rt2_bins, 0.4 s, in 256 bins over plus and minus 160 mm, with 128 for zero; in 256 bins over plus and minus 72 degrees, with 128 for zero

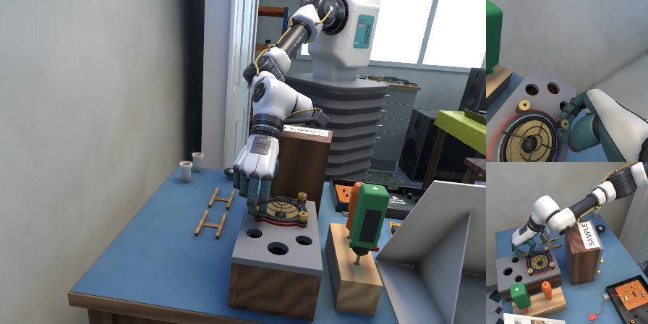R 430 -690 139, 1 0 -100, 64 -77 0, 16, tips 17 32 124, 24 63 126, 6 63 125, -9 41 62, -22 41 55. Base. Camera 878 -1057 456, -76 54 -36, 55 83 7

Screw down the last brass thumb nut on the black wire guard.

0 128 128 128 128 128 136 207 128 128 128 128 128 128 128 129 129 128 128 128 128 127 130 128 128 128
